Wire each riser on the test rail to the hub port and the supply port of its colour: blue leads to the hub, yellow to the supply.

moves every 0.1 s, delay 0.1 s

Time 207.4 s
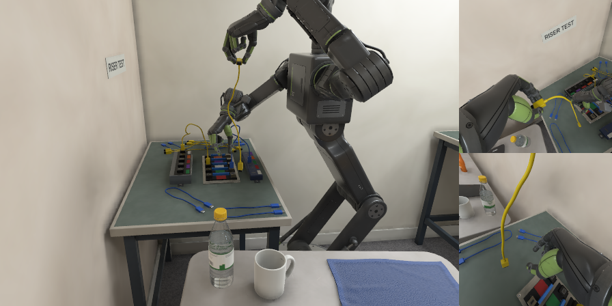C520 R494601519520594473419500442016t515525625i515569626m506544574r490540566l479539560e512583619 L506515480491595528600510500012t515468624i524441625m507441624r490457556l478458551e575521425

hold
hold
hold
hold
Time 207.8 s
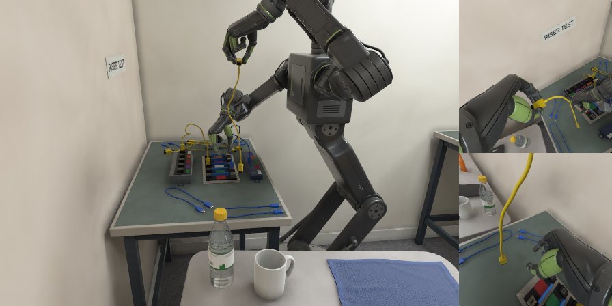C520 R494601520520594473419500442016t515525625i515569626m506544574r490540566l479539560e512583619 L506515481491595528600510500012t515468624i524441625m507441624r490457556l478458551e575521425

hold
hold
hold
hold
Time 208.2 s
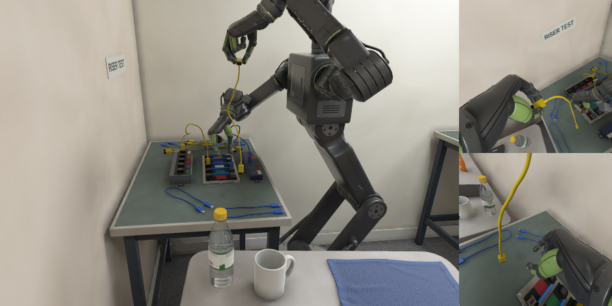C520 R494601519520594473419500442016t515525625i515569626m506544574r490540566l479539560e512583619 L506515481491595528600510500012t515468624i524441625m507441624r490457556l478458551e575521425

hold
hold
hold
Lt503486496m499506498
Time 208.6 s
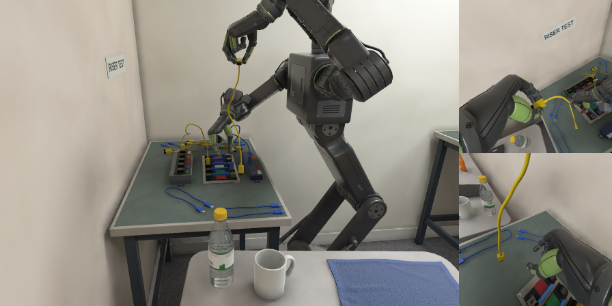C520 R494601519520594473419500442016t515525625i515569626m506544574r490540566l479539560e512583619 L506515481491595528600510500012t515468624i524441625m507441624r490457556l478458551e575521425

hold
hold
hold
hold
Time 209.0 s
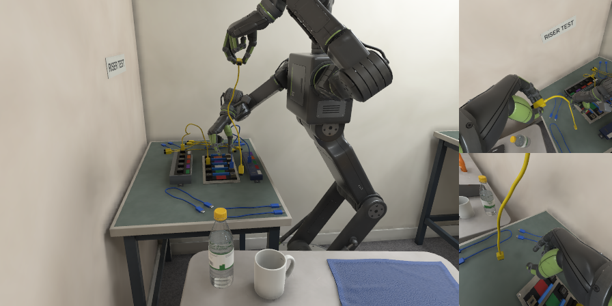C520 R494601519520594473419500442016t515525625i515569626m506544574r490540566l479539560e512583619 L506515481491595528600510500012t515468625i524441625m506441625r490457556l478458551e575521425

hold
hold
hold
hold
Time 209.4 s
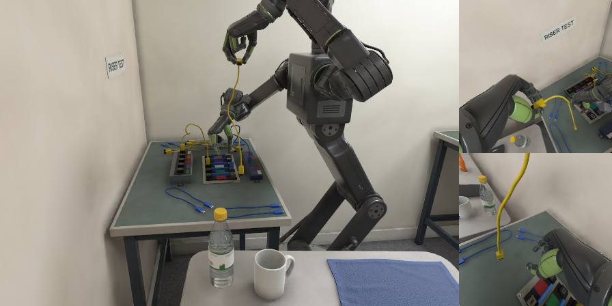C520 R494601519520594473419500442016t515525625i515569626m506544574r490540566l479539560e512583619 L506515481491595528600510500012t515468625i524441625m506441625r490457556l478458551e575521425

hold
hold
hold
hold
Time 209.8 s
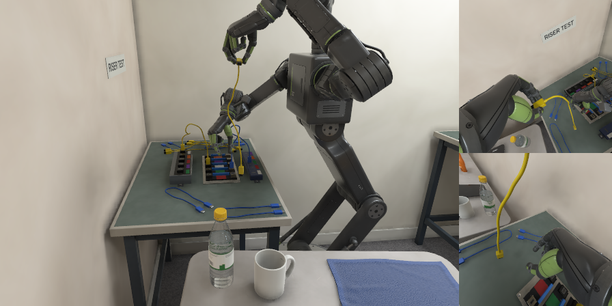C520 R494601519520594473419500442016t515525625i515569626m506544574r490540566l479539560e512583619 L506515481491595528600510500012t515468625i524441625m506441625r490457556l478458551e575521425

hold
hold
hold
hold
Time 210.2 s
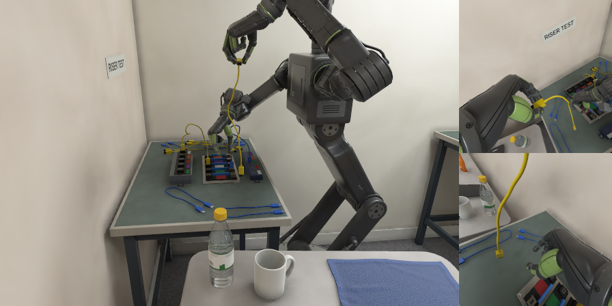C520 R494601519520594473419500442016t515525625i515569626m506544574r490540566l479539560e512583619 L506515481491595528600510500012t515468625i524441625m506441625r490457556l478458551e575521425

R508499501502493500500
R516500501504485499500
R522503499505478499500 Lt501486496
R525507497504473498500
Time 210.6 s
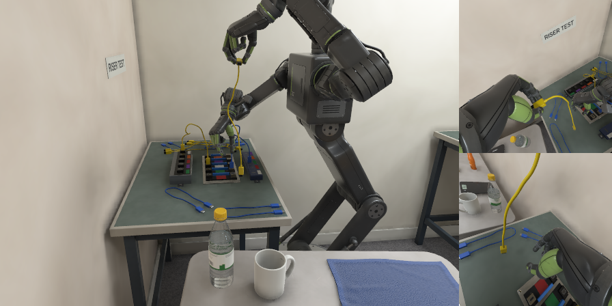C520 R498601520524595480428504431016t515525625i515569626m506544574r490540566l479539560e510581619 L506515481491595528600510500012t515468625i524441625m506441625r490457556l478458551e575521425

R519513493501471498500
R510518489497472499500
R500514487495477500500
R493507489495483500500
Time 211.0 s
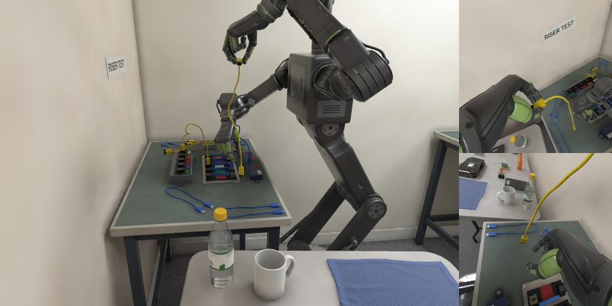C520 R505608516531595493462505408016t515525625i515569626m506544574r490540566l479539560e510581615 L506515480491595528600510500012t515468625i524441625m506441625r490457556l478458551e575521425

R490502491496489500500
R491500493497494500500
R494499497
R498499500500499500500
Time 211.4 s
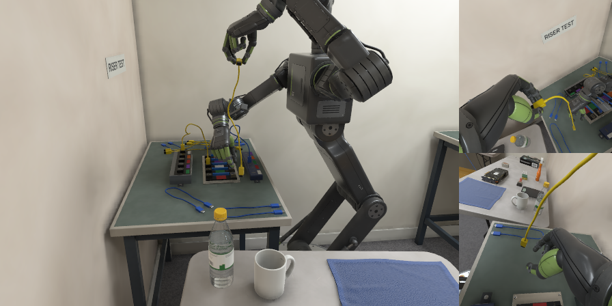C520 R501609512533594493476501403016t515525625i515569626m506544574r490540566l479539560e509580611 L506515480491595528600510500012t515468625i524441625m506441625r490457556l478458551e575521425

R500499501
hold
hold
R502500489
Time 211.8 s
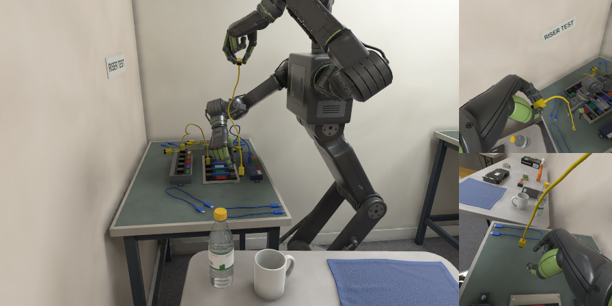C520 R500609512533594494477502403016t515525625i515569626m506544574r490540566l479539560e509580611 L506515481491595528600510500012t515468625i524441625m506441625r490457556l478458551e575521425

R505501479499501500500
R511501479
R517501487
R517501494
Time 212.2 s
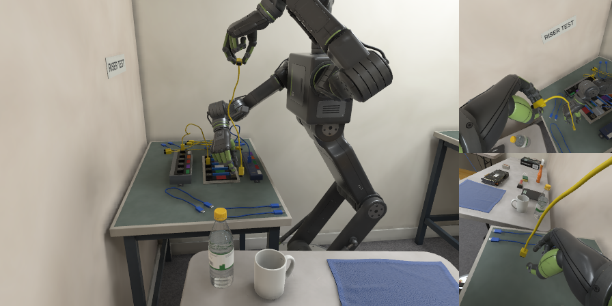C520 R504610504533594493476501403016t515525625i515569626m506544574r490540566l479539560e509580604 L506515480491595528600510500012t515468625i524441625m506441625r490457556l478458551e575521425

R514500497
R508499499
hold
hold
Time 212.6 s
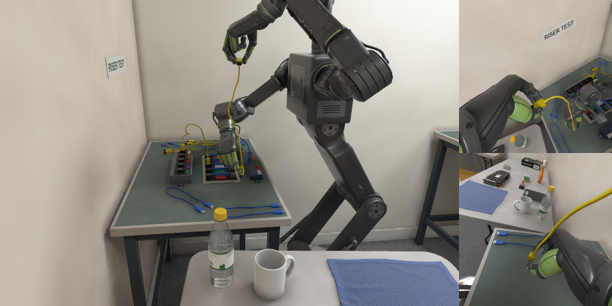C520 R508611503533594493476501403016t515525625i515569626m506544574r490540566l479539560e510581604 L506515481491595528600510500012t515468625i524441625m506441625r490457556l478458551e574521425

Rt500507500i500494500
hold
Rt500506500i500494500
Rt499506500i500494500
Rt499506500i500494500
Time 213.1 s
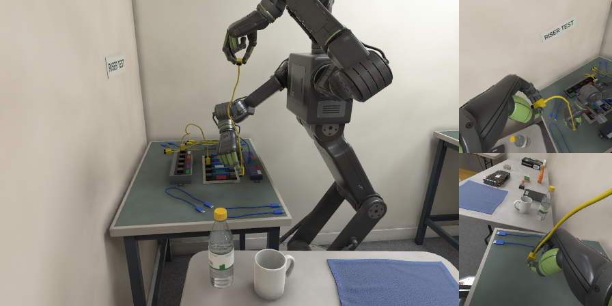C520 R508611503533594493476501403006t516532625i516563626m506544574r490540566l479539560e510581604 L506515481491595528600510500012t515468625i524441625m506441625r490457556l478458551e574521425

Rt500506500i501494500
Rt500503499i500497499
Rt501506497i501493497m500500499r500500499l500500499
Rt502511496i502489496m500500497r500500497l501500497
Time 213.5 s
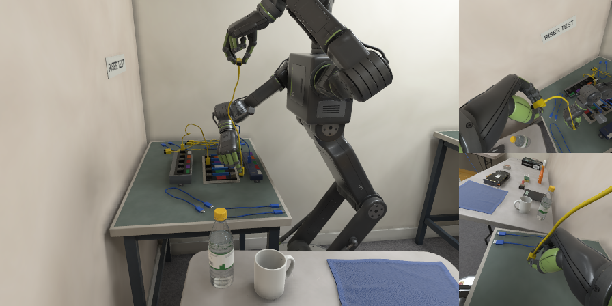C520 R508611503533594493476501403001t515535625i516559626m506544574r490540566l479539560e510581604 L506515481491595528600510500012t515468625i524441625m506441625r490457556l478458551e574521425

Rt501513496i502488496
Rm500500497r500500497l501501497
Rt501512496m500500497r500500497
Rm500500497l500500498
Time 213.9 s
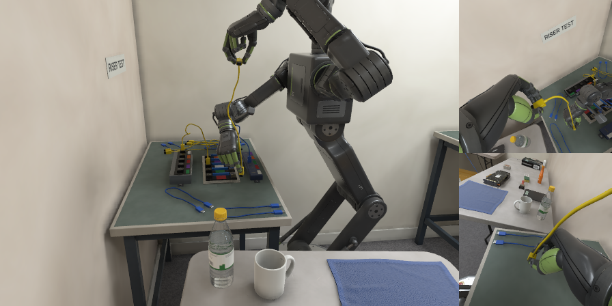C520 R508611503533594493476501403000t515536624i516558626m506544571r491540562l479540556e510581604 L506515481491595528600510500012t515468625i524441625m506441625r490457556l478458551e574521425

Rm500500497r500500497l500500498
hold
R500497503m500500497r499501497l500501498 L501500502
R498492512500499500500 L498508506497502499500
R495487523500497500500m500500497l500501498 L495519510495503498500
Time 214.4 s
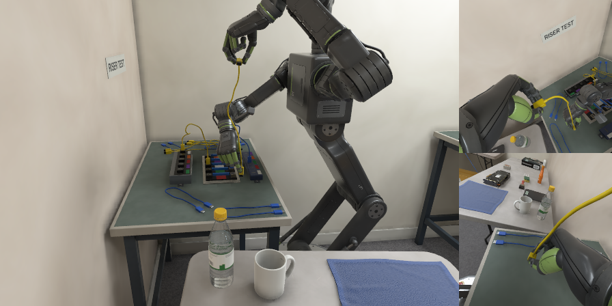C520 R508610504533594493476501403000t515536624i516558626m506545566r490541558l479541553e510581605 L506516481491596528600510499012t515468625i524441625m506441625r490457556l478458551e574521425

R488483533499495500500 L492533513493505497500
R481482539499493500500m500501497r500501499 L491544514491506497500e497505500
R475483540500493500500 L491549514491506496500e496505500
R472486539501493500500 L492549513491505496500
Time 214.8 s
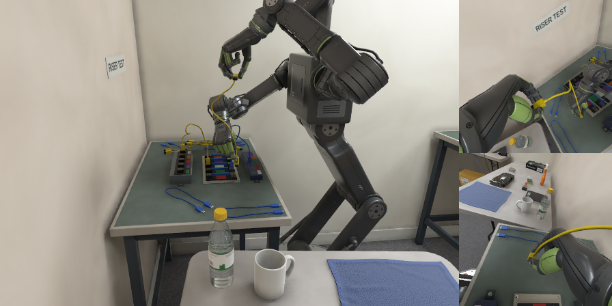C520 R501603518533594495484500401000t515536624i516558626m506545563r490541557l478541552e507577616 L502531485497598517599504491012t515468625i524441625m506441625r490457556l478458551e572523425

R469490537500493500500t502511496r500502499 L493550513491506497500
R467493535500493501500 L493550513491506497500
R465496533500493501500 L493550512491506496500
R463500531500494500500e494486505 L493551512491506496500
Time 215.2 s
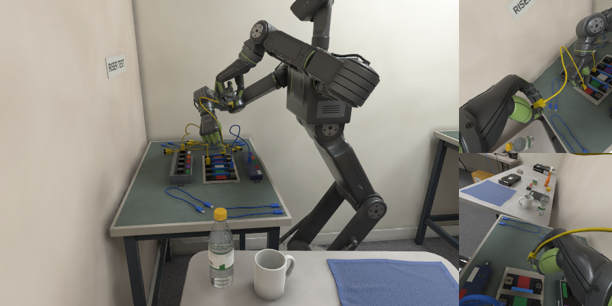C520 R487600533533594499494501400001t515536624i516558626m506546562r490543556l478541551e505573623 L499554490504600504598497482012t515468625i524441625m506441625r490457556l478458551e565526426

R461507527500494500500 L493551512491506497500
R461515521500493501500 L494549511491506497500
R467525507500493501500 L495545510492505497500e477507509
R474532495500494501500 L496539508493504497500
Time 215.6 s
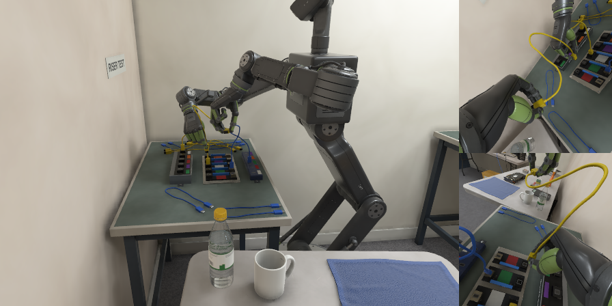C520 R470605544533594502503501400001t515536624i516558626m506546562r490543556l478541551e502568618 L495576494510599490596488474012t515468625i524441625m506441625r490457556l478458551e556530429

R486531488501496501500 L498529505494503498500
R498525486 L499520503496502499500
R511515492 L500510502
R522507500
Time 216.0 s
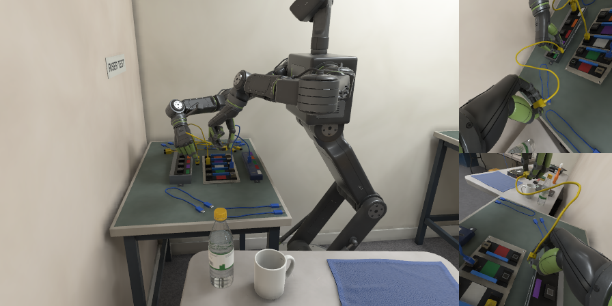C520 R465617538533594505509502400001t515536624i516558626m506546562r490543556l478541551e503570609 L494588495512598482594483472012t515468625i524441625m506441625r490457556l478458551e551532431

R526502505
R526501505e507510519
R518502503e505505512 L501498501
R511502501
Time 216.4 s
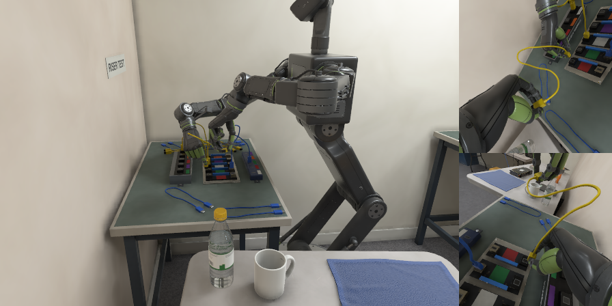C520 R475618540532595504508502400001t515536624i516558626m506546562r490543556l478541551e506575617 L494588495512598482594483472012t515468625i524441625m506441625r490457556l478458551e551532431

R505503500 L501500500500501500500
R502501501 L501499501
hold
hold
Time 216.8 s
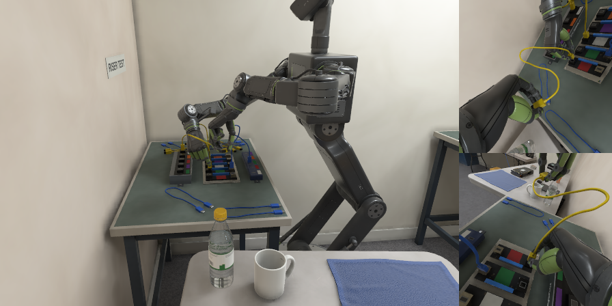C520 R477620539533594504508502400001t515536624i516558626m506546562r490543556l478541551e506576618 L494588495512598482594483471012t515468625i524441625m506441625r490457556l478458551e551532431

hold
hold
R498504500498501499500
R495509500497502499500
R497510500498501499500
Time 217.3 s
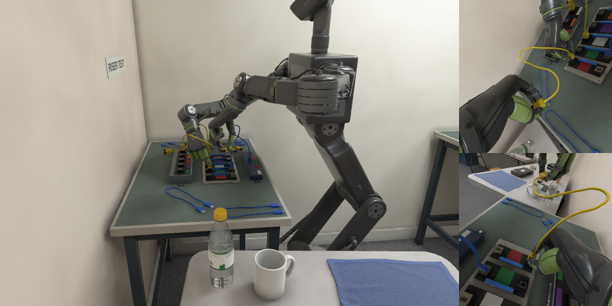C520 R476621539533594502507500400001t515536624i516558626m506546562r490543556l478541551e507577617 L494588495512598482594483471012t515468625i524441625m506441625r490457556l478458551e551532431

R500507500
R501505501
R501504501
R501504501
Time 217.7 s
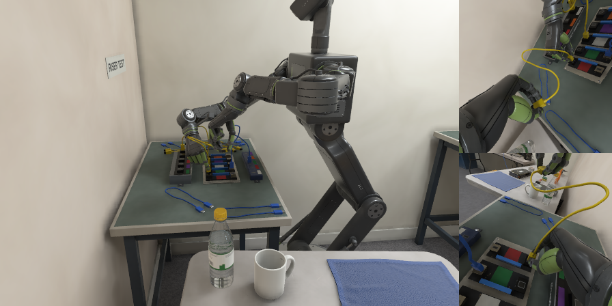C520 R476625539534594501507499400001t515536624i516558626m506546562r490543556l478541551e507577616 L494588495512598482594483471012t515468625i524441625m506441625r490457556l478458551e551532431

R501505502
hold
hold
hold
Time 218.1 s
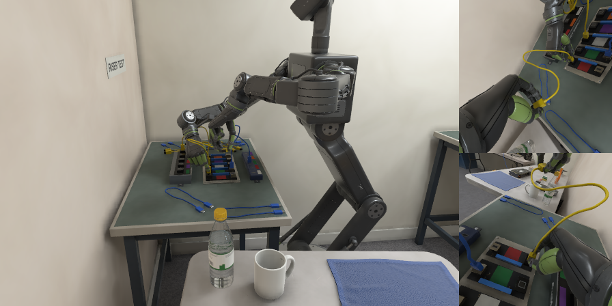C520 R476625539534594501507499400000t516537624i516558626m506546562r490543556l478541551e508578615 L494588495512598482594483471012t515468625i524441625m506441625r490457556l478458551e551532431

R501503502500502500500
R501502503500504500500
R502503503500505500500
R502503503500505500500
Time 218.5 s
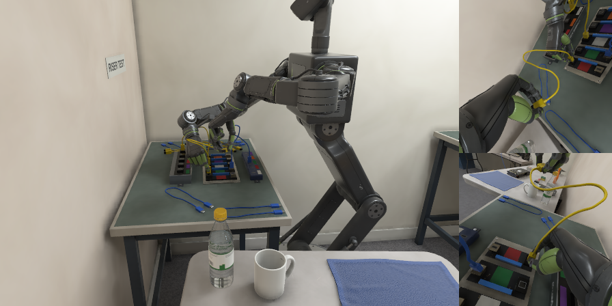C520 R476625539534594499503498400000t516536624i516558626m506546562r490543556l478541551e508579617 L494588495512598482594483471012t515468625i524441625m506441625r490457556l478458551e551532431

R501503502500500500500
R501503502501495500500
hold
Rt500510497i502488496
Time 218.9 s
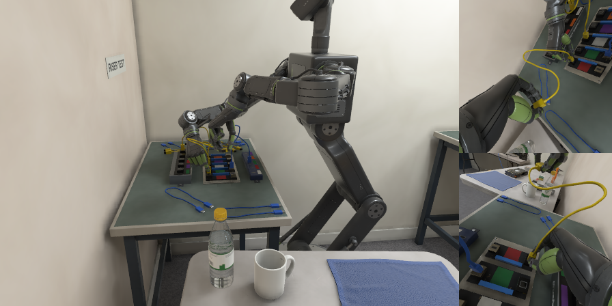C520 R476626539534594500505498400000t516537624i516558626m506546562r490543556l478541551e508578616 L494588495512598482594483471012t515468625i524441625m506441625r490457556l478458551e551532431

hold
hold
Rt501518494i503481492m500499501r500500501
R502503502t502526489i505473487
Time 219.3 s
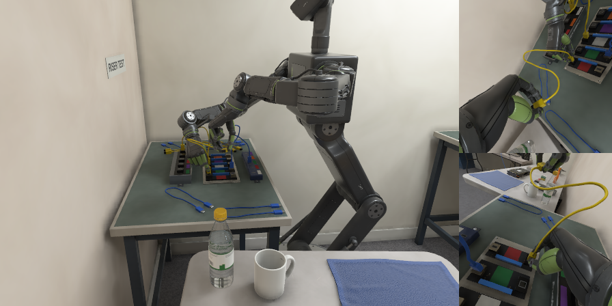C520 R476626539534594500505498400000t516537624i516558625m506545562r490543556l478541551e508578616 L494588495512598482594483471012t515468625i524441625m506441625r490457556l478458551e551532431

R502505502t502527489i505472487
R503507503r500500499
R503508503
R503509504i504473486
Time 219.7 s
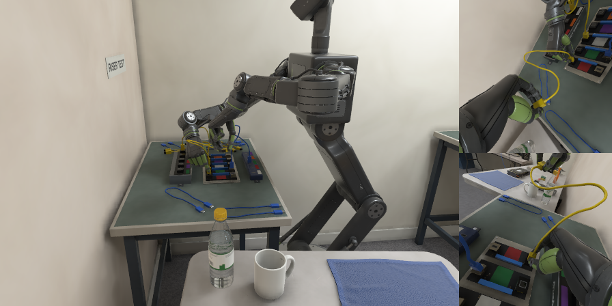C520 R476627539534594500505498400000t516537624i517558626m506545563r490543556l478541551e508579616 L494588495512598482594483471012t515468625i524441625m506441625r490457556l478458551e551532431

hold
R503506503
R503506503
hold
hold
